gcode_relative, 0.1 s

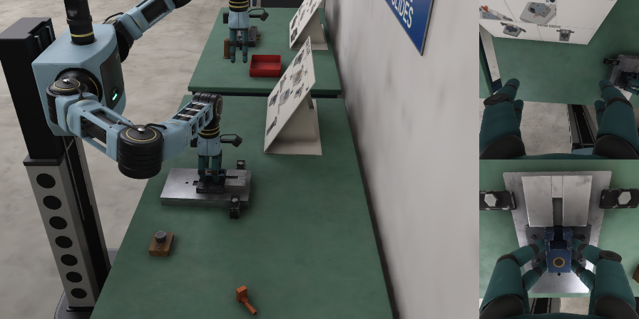R 398 -139 67, 0 0 -100, -7 -100 0, 28, tips 19 -23 130, 19 22 130, -19 22 130, -19 -23 131. L 478 200 310, 0 0 -100, 0 -100 0, 112, tips 19 66 131, 19 -66 131, -19 -66 131, -19 66 131. Base. Camera 511 -1253 847, -2 84 -55, 100 2 -1

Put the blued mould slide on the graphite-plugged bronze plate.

T1 G91 G1 X1.2 Y-0.6 Z0.0 A0.0 B0.0 C0.0 S13.5
